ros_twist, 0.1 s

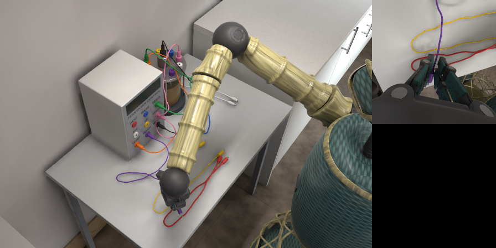R 578 175 84, 8 -26 -96, -75 -65 11, 12. Base. Camera 357 805 1283, 19 -62 -76, -95 -31 2

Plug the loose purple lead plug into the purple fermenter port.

twist: {linear: {x: 0.014, y: -0.267, z: 0.089}, angular: {x: -0.51, y: -0.39, z: 0.16}}
gripper: {position: 0.000}
cmd_vel: {linear: {x: 0.000, y: 0.000}, angular: {z: 0.00}}
